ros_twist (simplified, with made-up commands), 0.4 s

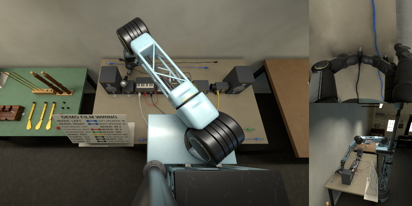R 768 418 14, 22 11 -97, 94 -30 18, 5, tips 0 -17 156, 30 96 176, 0 12 159, -30 97 175. Base. Head 0 69. Camera -4 203 1114, 36 0 -93, 0 -100 0

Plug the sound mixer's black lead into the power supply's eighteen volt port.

twist: {linear: {x: 0.000, y: 0.001, z: -0.005}, angular: {x: 0.00, y: -0.02, z: -0.03}}
gripper: {position: 0.006}
thumb: {thumb_x: 0.000, thumb_y: -0.042, thumb_z: 0.023}
index: {index_x: 0.000, index_y: 0.003, index_z: -0.003}
middle: {middle_x: 0.000, middle_y: 0.064, middle_z: 0.046}
ring: {ring_x: 0.000, ring_y: 0.003, ring_z: -0.001}
cmd_vel: {linear: {x: 0.000, y: 0.000}, angular: {z: 0.000}}
head: {pan: 0.00, tilt: 0.00}
